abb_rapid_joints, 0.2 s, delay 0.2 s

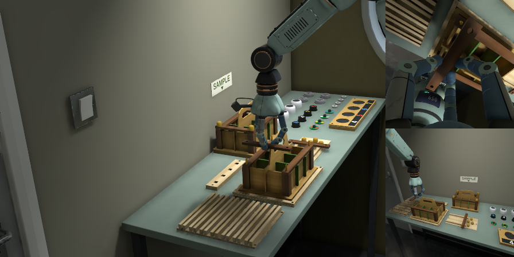R joints -1 16 108 4 48 94, 442 21 168, 0 6 -100, -11 -99 -6, 21, tips 0 -22 147, 13 10 145, -13 10 145. Torso joints 272. Base. Camera 14 1422 772, 40 -85 -35, -91 -40 -8
MoveAbsJ [-0.8,16.0,108.3,4.4,47.5,94.3], vmax, fine, tool0;
g_MoveTo 20.7;
Set_thumb [0.0,-22.1,146.7];
Set_index [12.9,9.9,144.9];
Set_middle [-13.5,9.8,144.7];
Set_torso [272.0];
Set_base [0.0,0.0,0.0];

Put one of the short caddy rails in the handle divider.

MoveAbsJ [-1.7,19.3,110.2,5.3,41.8,94.2], vmax, fine, tool0;
g_MoveTo 6.1;
Set_thumb [0.0,-15.5,144.4];
Set_index [10.3,5.9,143.1];
Set_middle [-11.5,6.5,143.3];
